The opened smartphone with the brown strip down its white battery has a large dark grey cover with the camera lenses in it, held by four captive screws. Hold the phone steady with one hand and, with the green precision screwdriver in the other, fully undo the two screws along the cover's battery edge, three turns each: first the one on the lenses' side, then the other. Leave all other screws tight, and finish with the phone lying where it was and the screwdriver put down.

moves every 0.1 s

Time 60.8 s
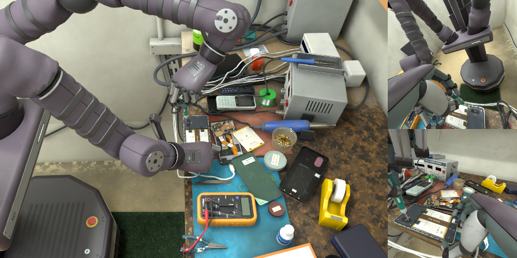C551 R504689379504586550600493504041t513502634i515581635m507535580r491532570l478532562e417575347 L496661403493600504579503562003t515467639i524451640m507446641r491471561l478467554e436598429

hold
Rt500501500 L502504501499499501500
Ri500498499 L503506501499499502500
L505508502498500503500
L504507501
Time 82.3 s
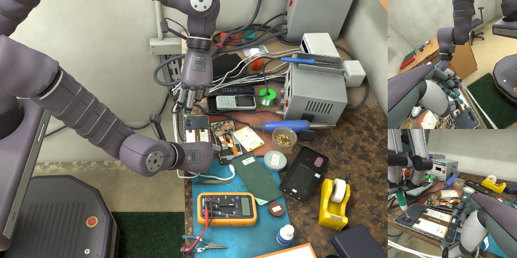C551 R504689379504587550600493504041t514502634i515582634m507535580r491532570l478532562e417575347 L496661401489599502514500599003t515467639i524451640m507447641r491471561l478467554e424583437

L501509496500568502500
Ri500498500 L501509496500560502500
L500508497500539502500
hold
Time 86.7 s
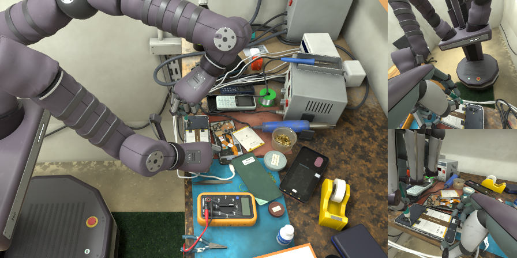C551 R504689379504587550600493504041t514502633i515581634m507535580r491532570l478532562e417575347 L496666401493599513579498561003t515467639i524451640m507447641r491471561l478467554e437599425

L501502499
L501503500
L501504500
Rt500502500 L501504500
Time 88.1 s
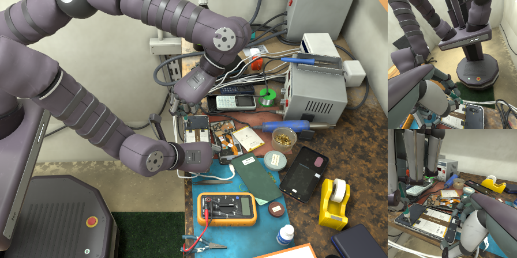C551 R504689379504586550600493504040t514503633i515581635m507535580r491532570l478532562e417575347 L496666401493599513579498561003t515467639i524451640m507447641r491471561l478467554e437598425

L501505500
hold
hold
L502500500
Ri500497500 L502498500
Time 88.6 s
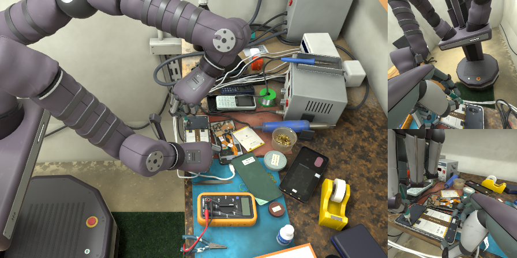C551 R504689379504586550600493504040t514503633i514582635m507535580r491532570l478532562e417575347 L496667401493599513579498561003t515467639i524451640m507447641r491471561l478467554e437599425

hold
Rt500500501i501498500
L501502499
L501503499
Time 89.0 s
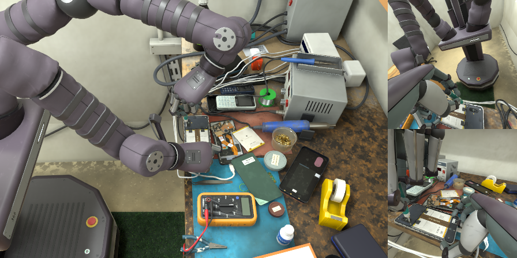C551 R504689379504587550600493504041t515502634i515581635m507535580r491532570l478532562e417575347 L496666401493599513579498561003t515467639i524451640m507447641r491471561l478467554e437598425

Rt499501500 L502504499
L502504500
hold
L501503500
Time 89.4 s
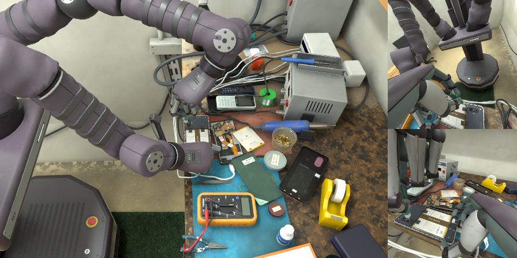C551 R504689379504587550600493504041t514502634i515581635m507535580r491532570l478532562e417575347 L496667401493599513579498561003t515467639i524451640m507447641r491471561l478467554e437599425

hold
Ri499498500
Rt499502499
hold
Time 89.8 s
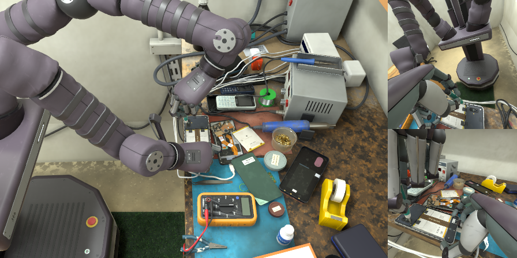C551 R504689379504586550600493504040t514503634i515581635m507535580r491532570l478532562e417575347 L496667401493599513579498561003t515467639i524451640m507447641r491471561l478467554e437599425

Rt500502499 L501500500
L501498500
hold
Ri500498499
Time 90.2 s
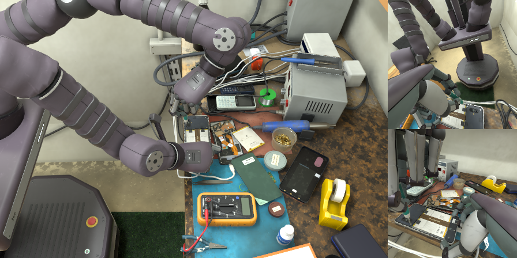C551 R504689379504586550600493504040t514503633i515582635m507535580r491532570l478532562e417575347 L496666401493599513579498561003t515467639i524451640m507447641r491471561l478467554e437598425

L502501500
L502502500
L501504500
L501505500
Rt499501500i500497500
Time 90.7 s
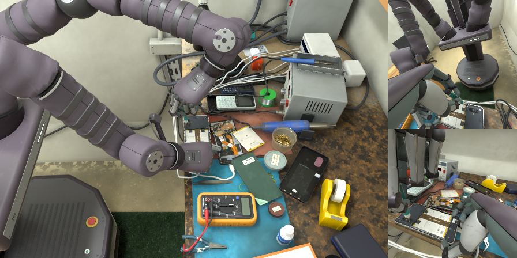C551 R504689379504587550600494504040t514503633i515582634m507535580r491532570l478532562e417575347 L496667401493599513579498561003t515467639i524451640m507447641r491471561l478467554e437599425

hold
hold
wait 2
L501503500500496500500
L502503500500489500500
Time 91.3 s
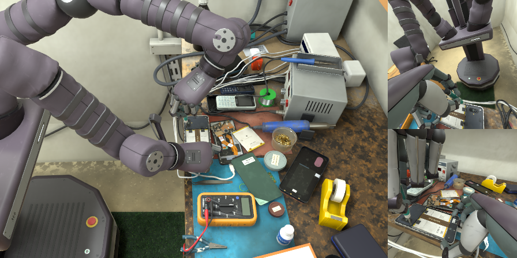C551 R504689379504586550600493504040t514503634i515582634m507535580r491532570l478532562e417575347 L496667401493599513578498563003t515467639i524451640m507447641r491471561l478467554e437598425

Rt500500501i500497500 L502503501500481500500
L503502501500474500500
L503502502500467500500
L503503502500462500500
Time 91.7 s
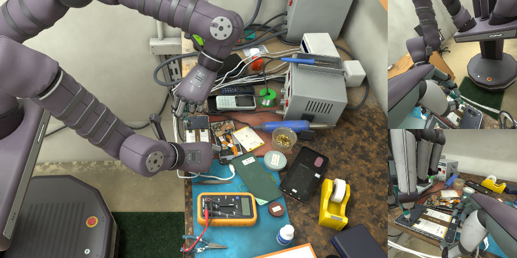C551 R504689379504586550600493504041t514502635i515581634m507535580r491532570l478532562e417575347 L496667401489599510552497585003t515467639i524451640m507447641r491471561l478467554e434595430

L502503502500458500500
Rt499502499 L501503502500454499500
L501502503500452499500
L500502503500451499500
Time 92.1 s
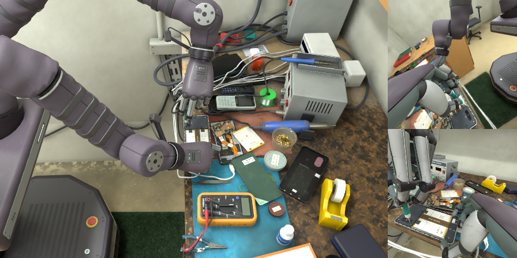C551 R504689379504586550600493504040t514503634i515581635m507535580r491532570l478532562e417575347 L496667401486599503498497600003t515467639i524451640m507447641r491471561l478467554e425584438

L500503503500451499500
L500503502500451499500
L500502502500454499500
L500502502500458500500
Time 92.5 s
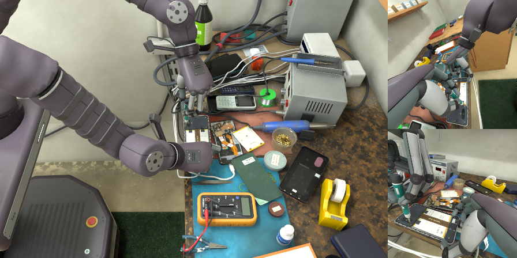C551 R504689379504586550600493504040t514503634i515581635m507535580r491532570l478532562e417575347 L496667402487599495442497582003t515467639i524451640m507446640r491471561l478467554e413572439

L500503502500463500500
L499503501500468499500
Rt500502500 L499503500501472499500
L499503500501476500500
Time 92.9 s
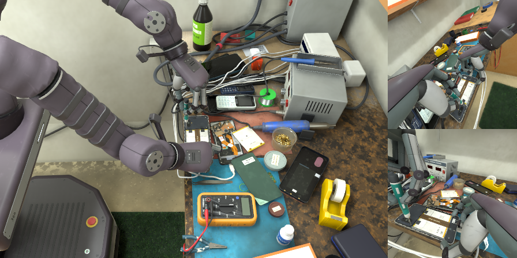C551 R504689379504586550600493504040t514503634i515581635m507535580r491532570l478532562e417575347 L496667402491599490415497552003t515467639i524451640m507446640r491471561l478467554e406565434

L500503499501479500500
Ri499498500 L500503501500481500500
L500503500500482500500
L499503500501483500500
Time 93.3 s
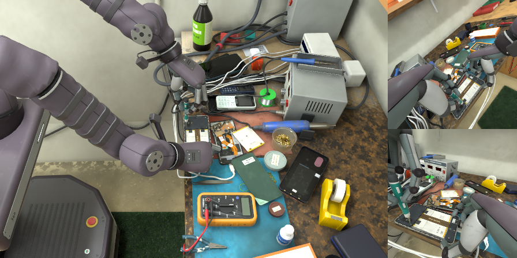C551 R504689379504586550600493504040t515503634i515581635m507535580r491532570l478532562e418575347 L496667402494599488405498530003t515467639i524451640m507446640r491471561l478467554e402562427

L499504499501484500500
L499504499501484500500
L500504499501484501500
L500504499501484501500
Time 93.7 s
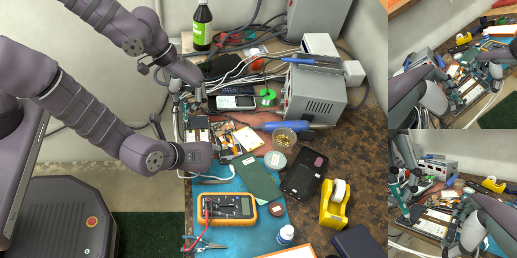C551 R504688379504586550600493504040t515504634i515581635m507535580r491532570l478532562e418575347 L496667402497599487401498510003t515467639i524451640m507446640r491471561l478467554e399560416

L501504499501485501500
L500503499501485500500
Ri500498500 L499503499501484500500
L500504499501484501500
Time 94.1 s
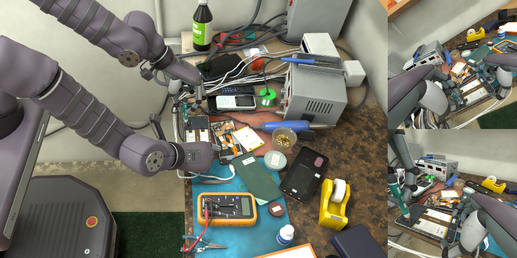C551 R504688379504586550600493504040t515504634i515581635m507535580r491532570l478532562e418575347 L496667402500599487400499490003t515467639i524451640m507446640r491471561l478467554e397561403

L500504499501483501500
L500504499500483501500
L499503499500486500500
hold
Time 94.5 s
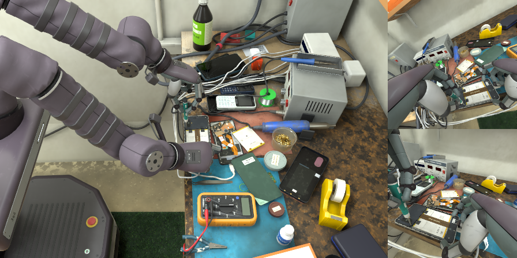C551 R504688379504586550600493504039t515504634i515581635m507535580r491532570l478532562e418575347 L496667402503599487404499471003t515467639i524451640m507446640r491471561l478467554e395564389

Rt499502500 L501503499501497501500
hold
hold
Rt499502499
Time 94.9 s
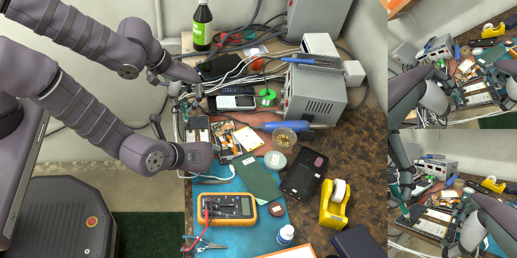C551 R504688379504586550600493504039t515504634i515582635m507535580r491532570l478532562e418575347 L496667402502599487405498470003t515467639i524451640m507446640r491471561l478467554e395565386

L501500500500500500500
L500497500
L500492499500509501500
L502486499500522502500
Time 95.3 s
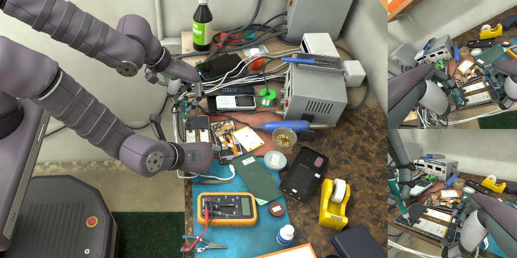C551 R504689379503586550600494504039t515504633i515582635m507535580r491532570l478532562e418575347 L495665402501599487403498475003t515467639i524451640m507447641r491471561l478467554e394564388

Ri500497499 L503485501499534502500
L504488502499539501500
L503492502499540499500e510497577
L503496500499540499500e513505561
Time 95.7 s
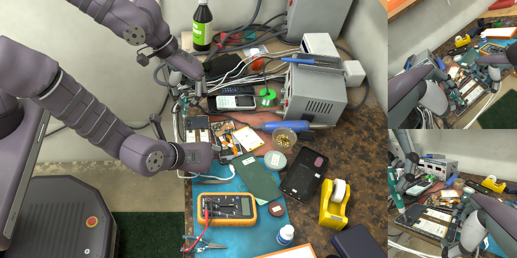C551 R504689379503587550600494504039t515504633i515582634m507535580r491532570l478532562e418575347 L495661402494599488402497522003t515467639i524451640m507447641r491471561l478467554e397559416

Rt499501500 L503498499499542499500e518512551
L504500498499546500500
Ri500496500 L504500499498551500500
L504501498498557501500
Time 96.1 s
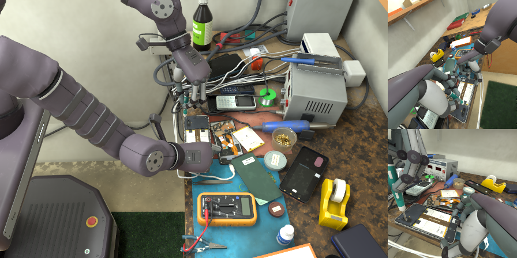C551 R504689379503587550600494504039t515504633i515582635m507535580r491532570l478532562e418575347 L496661402489599494431497572003t515467639i524451640m507447641r491471561l478467554e405565432

L503501497498562501500
L502502497498565501500
L501502497498566501500
L501504497499566501500
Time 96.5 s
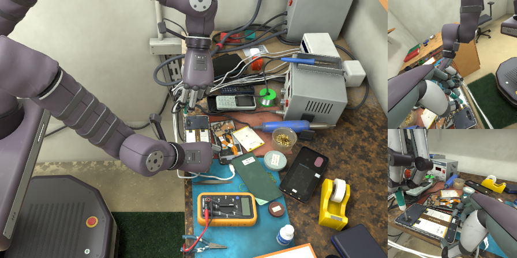C551 R504689379504587550600494504039t515504634i515582635m507535580r491532570l478532562e417575347 L496660402487599503504498600003t515467639i524451640m507447641r491471561l478467554e421579435

L500506497499566501500e541544473
Ri500496499 L500509496500566502500
Rt499501500 L500510496500561502500
Rt499501501 L500508497500541502500
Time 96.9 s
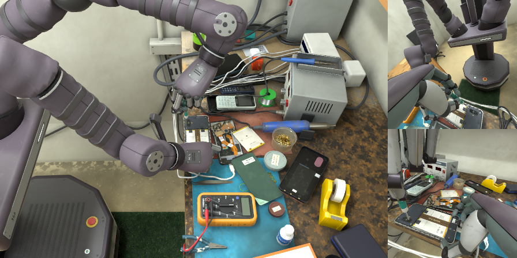C551 R504689379503587550600494504039t515504634i515582634m507535580r491532570l478532562e417575347 L496663401492599511573498568003t515467639i524451640m507447641r491471561l478467554e434594425

L500505498500520501500
hold
hold
L501501499
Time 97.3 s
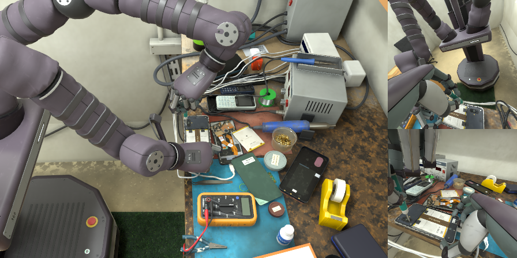C551 R504689379503587550600494504040t515503634i515582634m507535580r491532570l478532562e418575347 L496663401493599512579499561003t515467639i524451640m507447641r491471561l478467554e436597422

L501501499
Rt499503500 L501504498
L501506497
Rt499503499 L501507498
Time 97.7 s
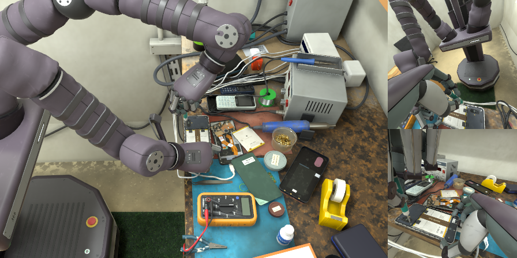C551 R504689379503587550600494504040t515504635i515582634m507535580r491532570l478532562e418575347 L496664401493599512579499561003t515467639i524451640m507447641r491471561l478467554e436597422

L501506499
hold
Ri500495500
Rt499503500
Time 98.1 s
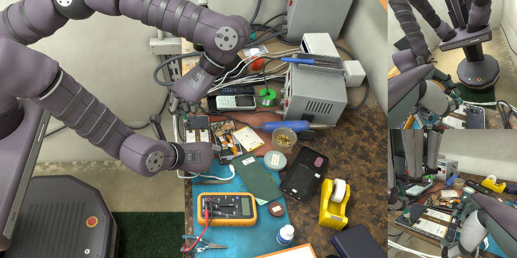C551 R504689379503587550600494504039t516504634i515582635m507535580r491532570l478532562e418575347 L496665401493599512579499561003t515467639i524451640m507447641r491471561l478467554e436597422

hold
hold
L503501502499500500500
Ri500495499 L504502505498500501500
L504502507497499501500
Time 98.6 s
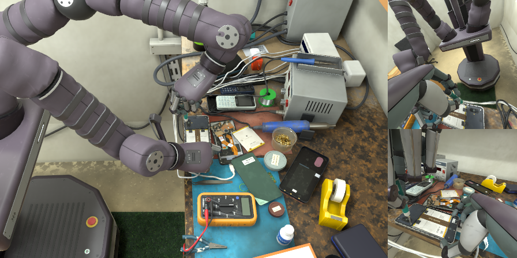C551 R504689379503587550600494504039t516505634i515582635m507535580r491532570l478532562e417575347 L496665402492599510579500561003t515467639i524451640m507447641r491471561l478467554e437598422

L504502506497499501500
Rt498503499
hold
hold
L502503500
